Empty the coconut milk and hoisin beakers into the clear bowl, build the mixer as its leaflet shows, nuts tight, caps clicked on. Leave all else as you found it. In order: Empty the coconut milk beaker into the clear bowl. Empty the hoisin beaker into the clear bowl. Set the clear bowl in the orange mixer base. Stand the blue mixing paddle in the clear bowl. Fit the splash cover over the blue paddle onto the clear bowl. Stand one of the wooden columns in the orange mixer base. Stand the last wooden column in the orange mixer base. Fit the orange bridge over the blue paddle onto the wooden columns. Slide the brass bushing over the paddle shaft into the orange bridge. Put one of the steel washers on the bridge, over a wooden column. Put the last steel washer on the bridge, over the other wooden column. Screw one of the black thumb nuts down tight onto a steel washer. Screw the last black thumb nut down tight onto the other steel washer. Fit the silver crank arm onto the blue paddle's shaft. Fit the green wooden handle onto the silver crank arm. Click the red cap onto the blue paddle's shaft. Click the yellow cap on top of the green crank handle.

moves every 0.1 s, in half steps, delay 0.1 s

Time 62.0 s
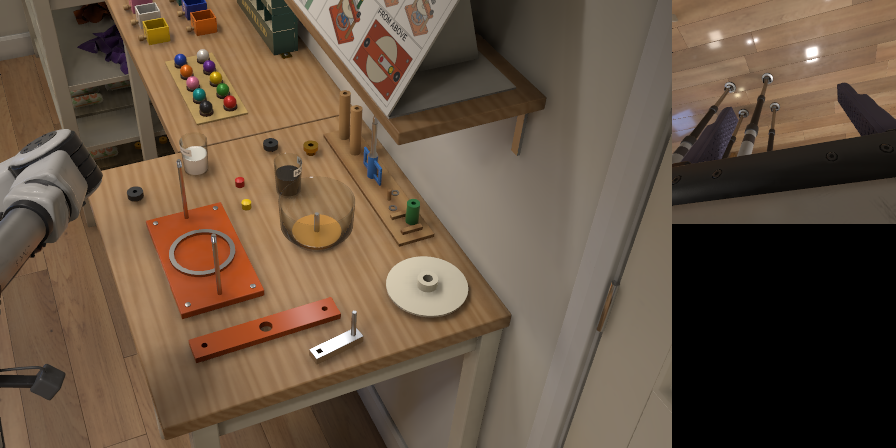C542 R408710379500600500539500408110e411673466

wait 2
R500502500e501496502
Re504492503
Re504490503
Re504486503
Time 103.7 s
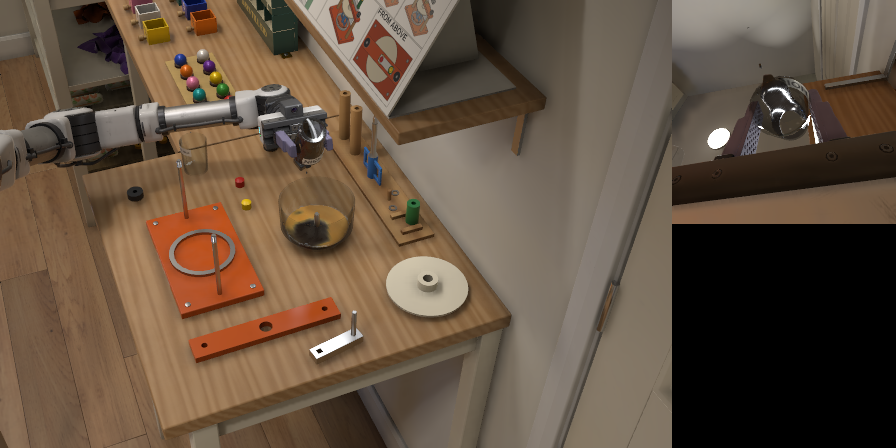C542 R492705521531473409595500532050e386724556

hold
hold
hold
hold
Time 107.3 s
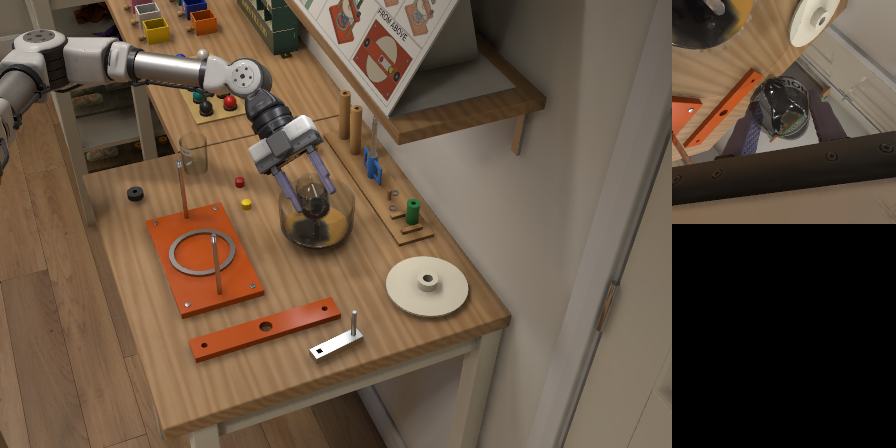C542 R495725511550558436583446515050e377693567

R496502493552510479500
R497500495552512479500e505420497
R496500497552516479500
R496500497550518480500
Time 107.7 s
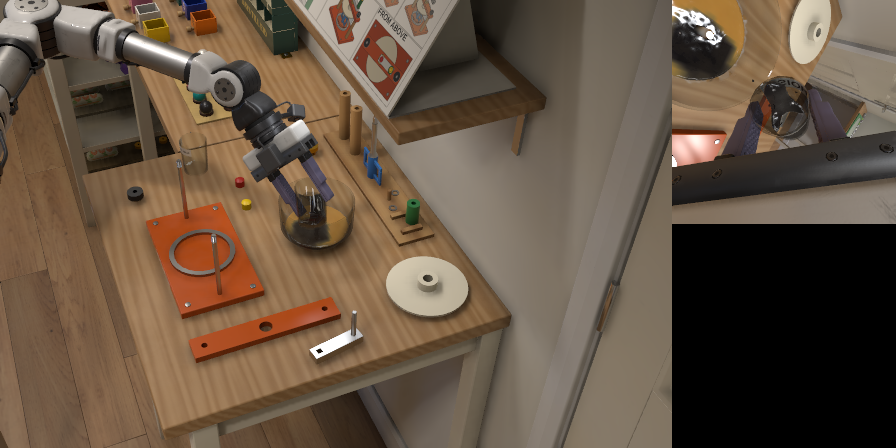C542 R494726509556571457573433484050e377677567

R497500499550520480500
R498496501550522480500
R496492502548524481500
R496490502548526479500
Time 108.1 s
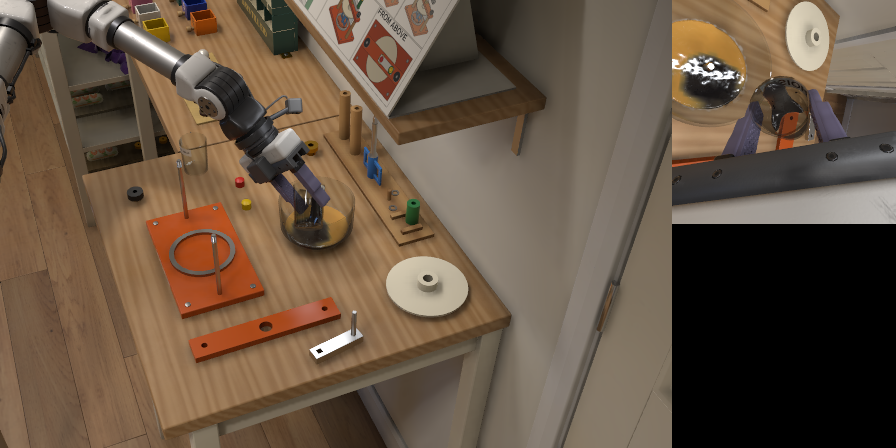C542 R493726509562574474557435450050e379664566

R497490504548528481500
R495490504547528482500
R496494506546530484500
R495498509545530487500
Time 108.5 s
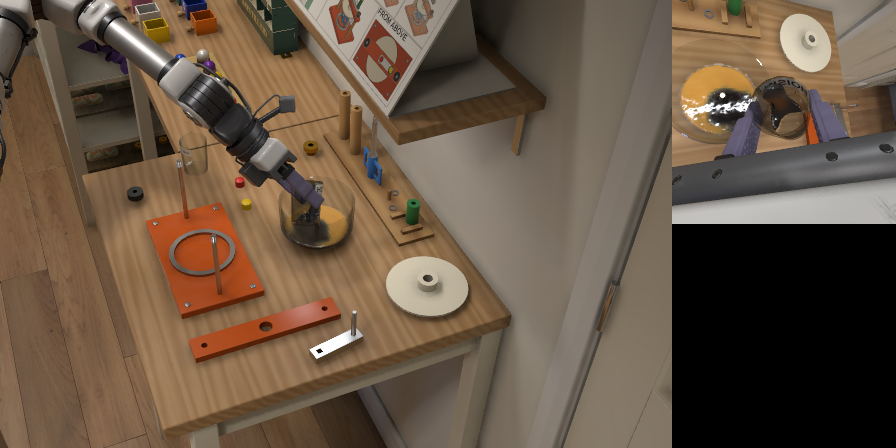C542 R493724510569571486534450420050e378657564

R497500517539524488500e490498498
R496498529531516490500e478520506
R492496557523508493500e465506501
R488490584519500497500e455484495
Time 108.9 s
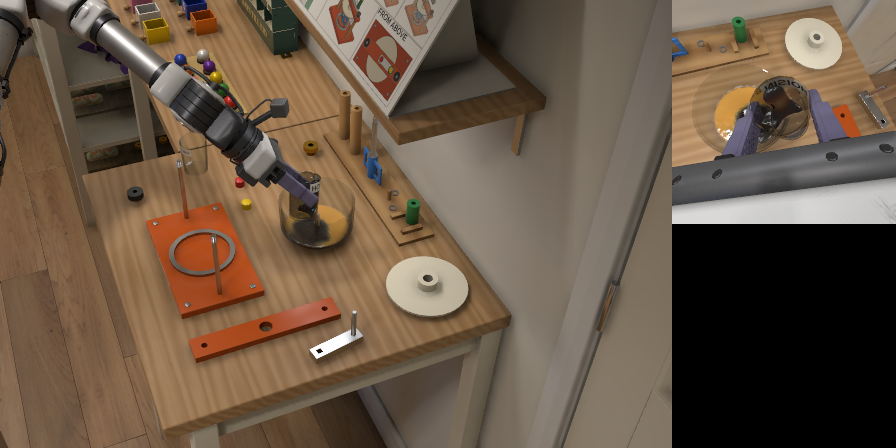C542 R492723515573568493517471406050e376656564

R482490604517496498500e443496497
R479492613517494498500e443500497
R478502615518494500500e451498495
R478512609518494500500
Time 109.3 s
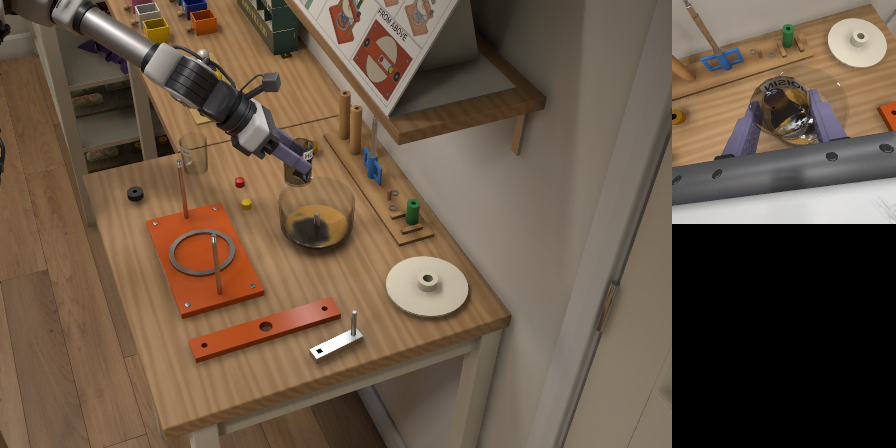C542 R489722537574567503519483403050e365655563

R478538591518494500500
R481562570517494498500
R487572542515496499500
R491566522511498499500
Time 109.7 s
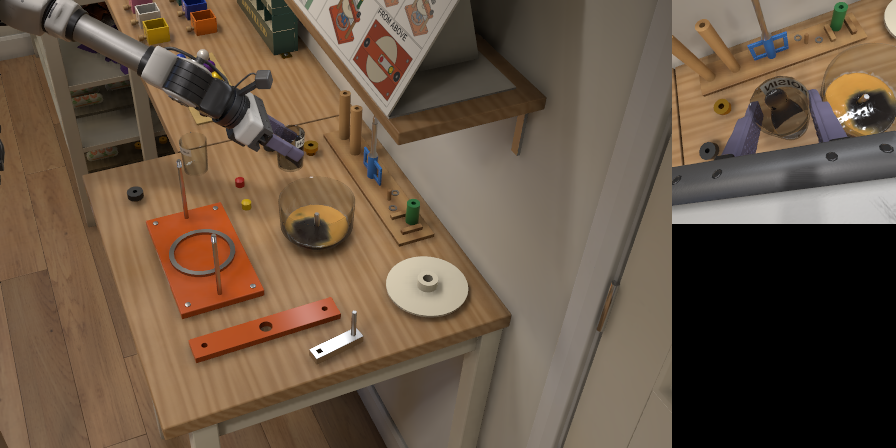C542 R485731554574565514523495403050e358660564

R494552510506498499500
R496540506503498501500
R499534503
R500532500
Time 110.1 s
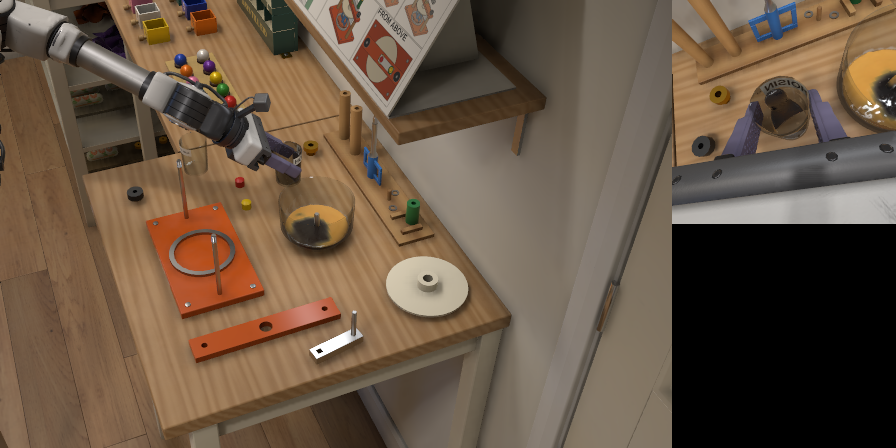C542 R484742556574565518524499403050e357672566

R500528500502500499500
R500522500
R498512501
hold
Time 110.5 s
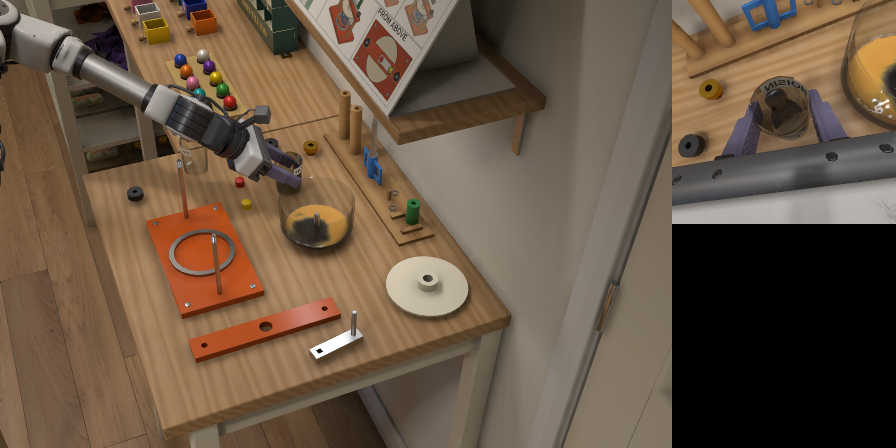C542 R484747556575564518524500403050e358678567

R500500500
hold
R500500500500500500522
hold
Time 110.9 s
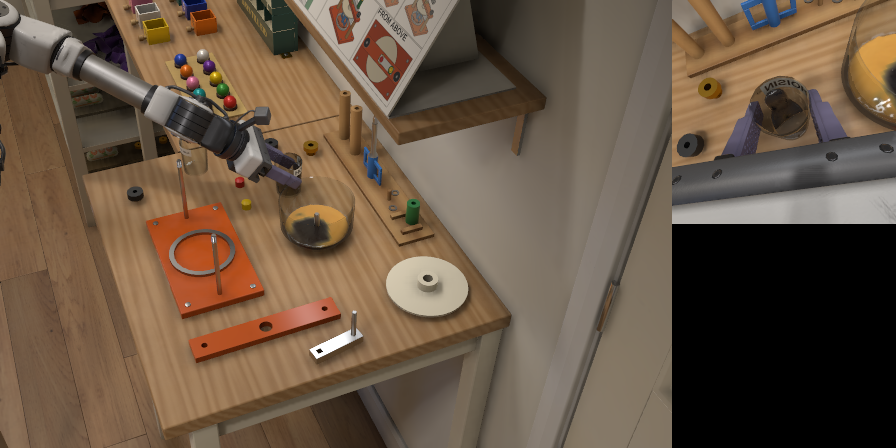C542 R484747556575564518524500403050e358679567

hold
hold
hold
hold
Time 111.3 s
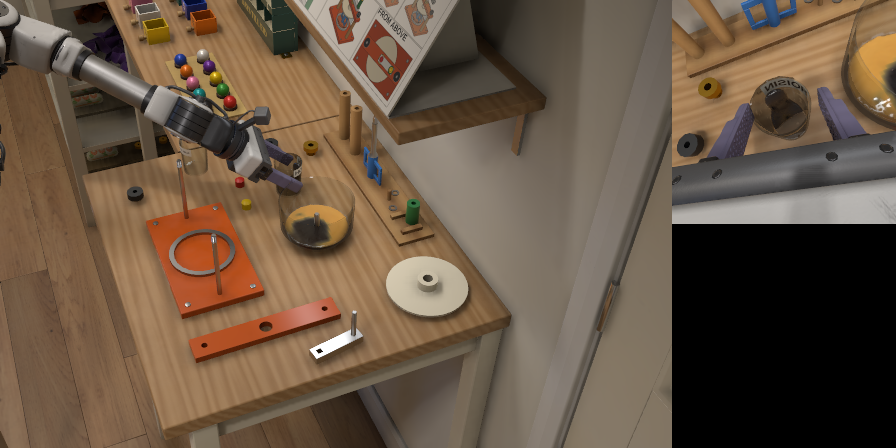C542 R484747556575564518524500403072e357679567

hold
hold
R492492497
R479482494
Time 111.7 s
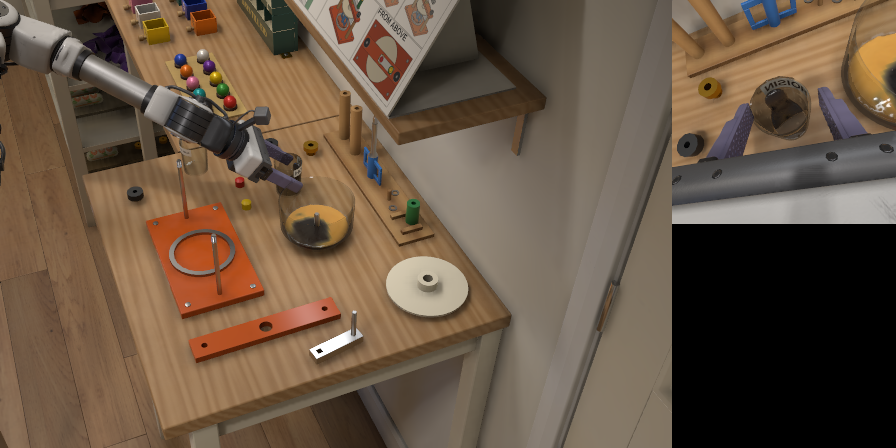C542 R484747556575564518523500403072e357679567

R463468492
R454458487
R463452489498498505500
R487450491497498508500
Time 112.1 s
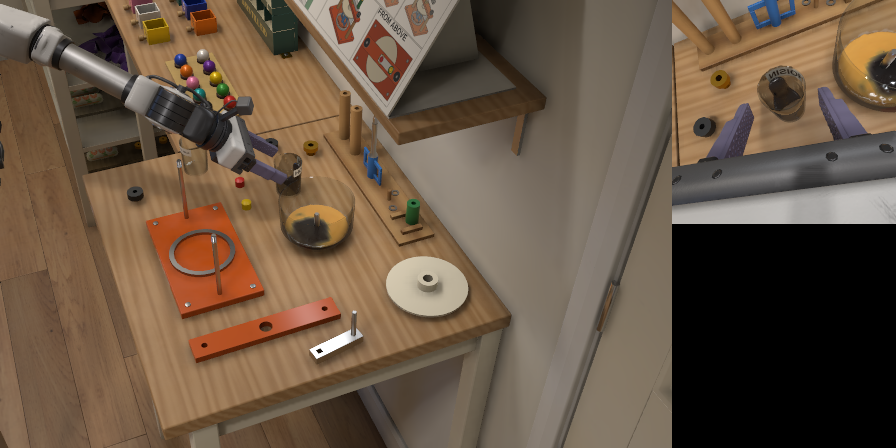C542 R476740554574564518524500403072e350673565

R516446488494496516500
R539446479493492521460e574414493
R551460455493490526460e589464505
R550482433493490526460e596512513
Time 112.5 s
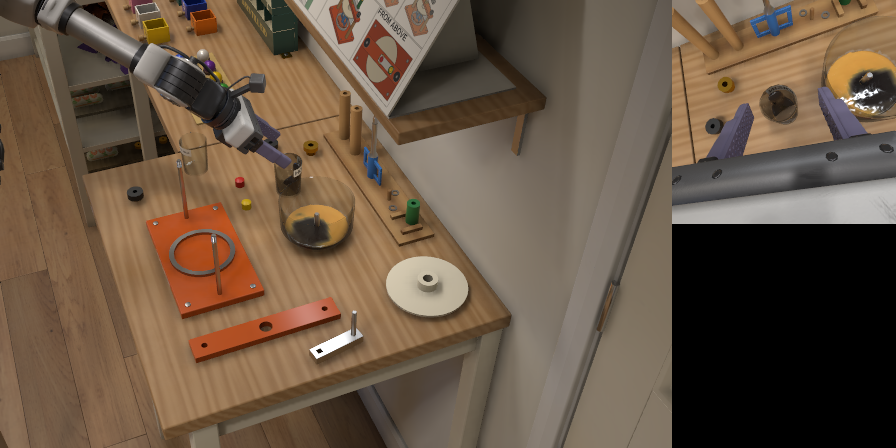C542 R480729551565574519528500404072e358655562

R546504417491490527500e606526513
R541518411490490525466e614514500
R535520416488490526500e610496488
R527518431489490528500e599494483
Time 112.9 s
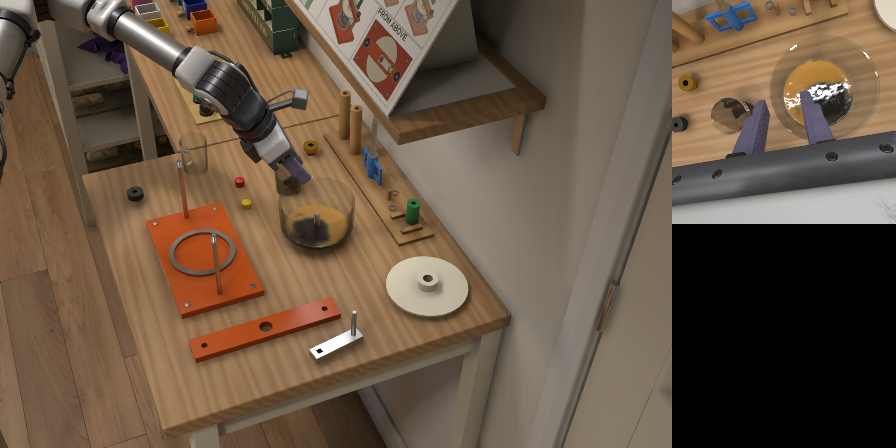C542 R489730534548586518535500406031e380658564

R517512454491492522500
R509508473494494514500
R504502489
hold
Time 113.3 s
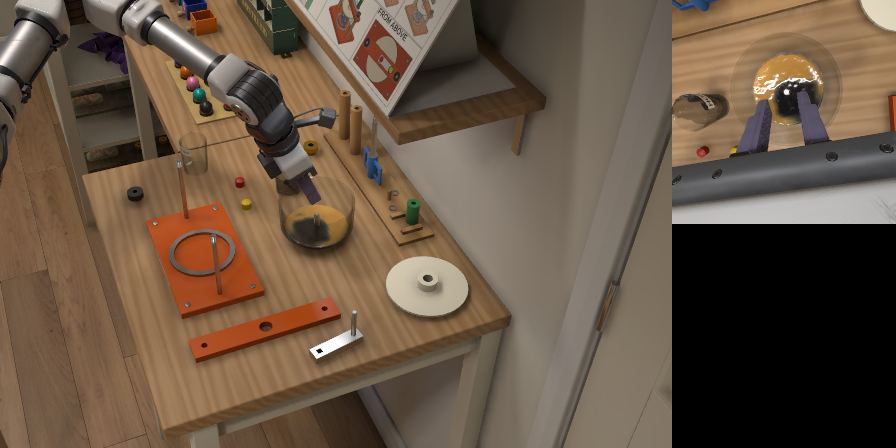C542 R492733525534593515540500408029e395657561

hold
R497510499
R494522496
R497536499
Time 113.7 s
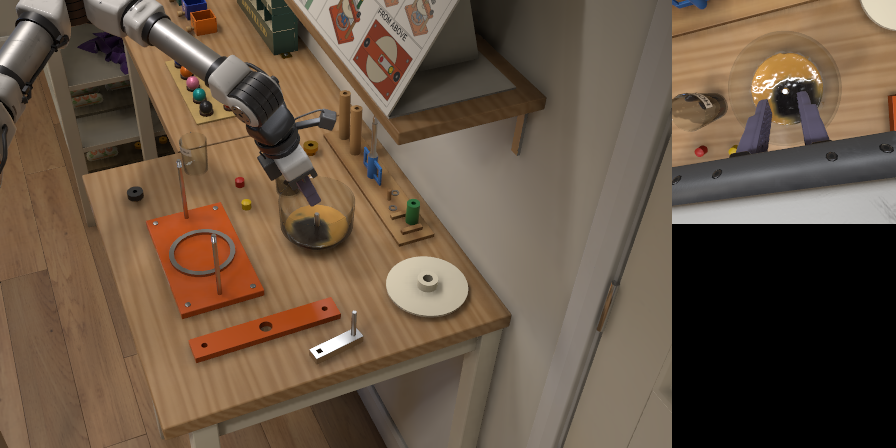C542 R491734525534593515540500408029e396657561

R506544504
R512548507
R515546508
R512536505
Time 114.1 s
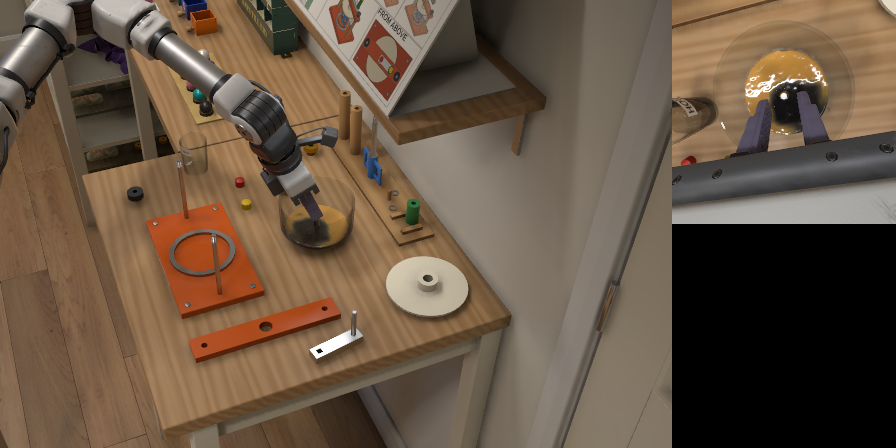C542 R493743525534593515540500408029e398662561

R509524505500500500470
R504512503
R503504501
hold
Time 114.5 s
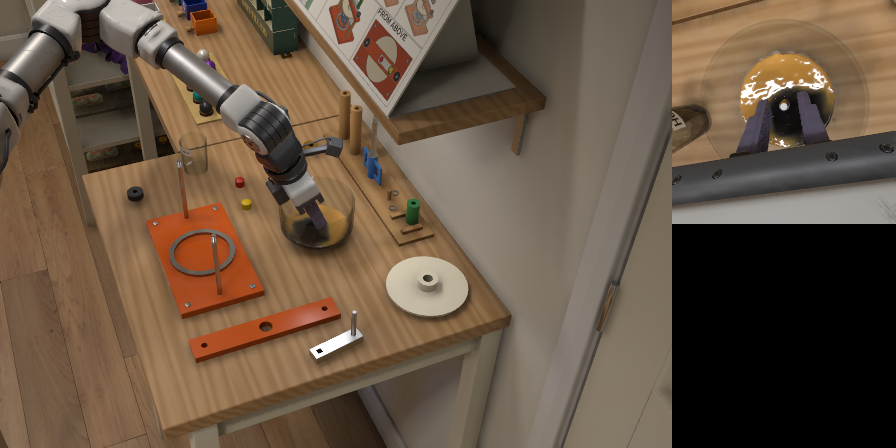C542 R494748526534593515540500408029e400665561

hold
hold
hold
hold
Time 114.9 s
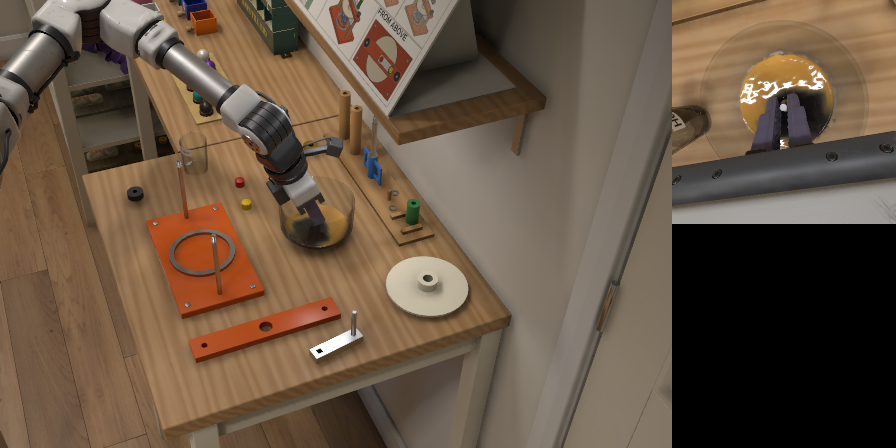C542 R495748526534593515540500408009e400665561

R500494500
R497486499500498500500
R488474495500492500500
R478468491500486500500
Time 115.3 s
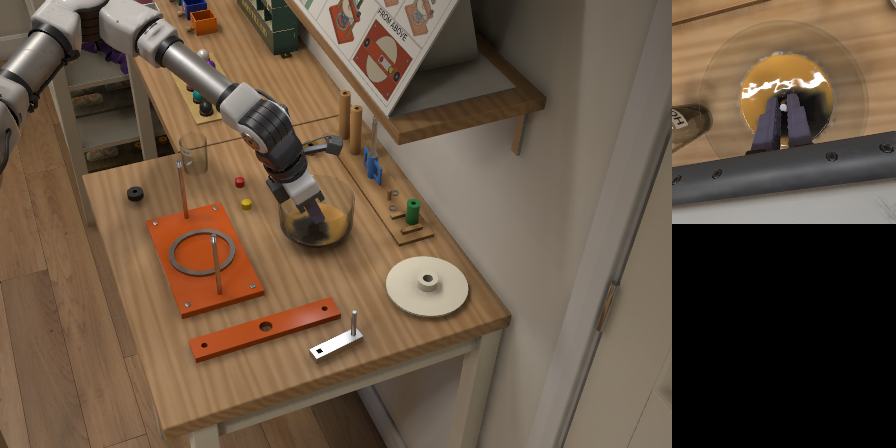C542 R494746526534593515541500409009e400664561

R466464485500476500500
R458466483500468500500
R453468481500466500500
R448472481500464500500
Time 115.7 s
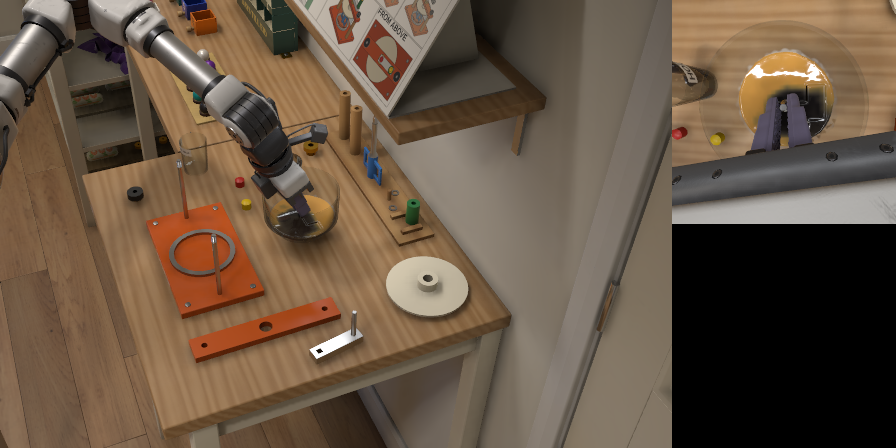C542 R487739523531593521558500418009e398659560

R448476481500462500500
R449484483500462500500e496490497
R451490486500464500500e495512504
R451494486500464500500e497526508
